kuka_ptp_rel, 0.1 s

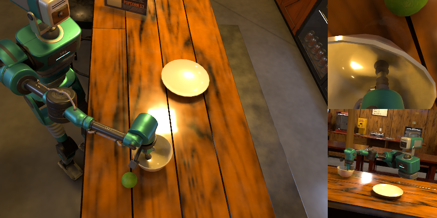R joints 117 4 -105 19 -74 87 -106, 615 -78 1088, 16 2 -99, -85 -51 -15, 0. Torso joints 464. Camera 838 -439 2007, -28 50 -82, 77 63 12

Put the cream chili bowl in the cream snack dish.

PTP_REL {A1 1.37, A2 0.79, A3 0.29, A4 1.92, A5 0.02, A6 0.93, A7 1.11}
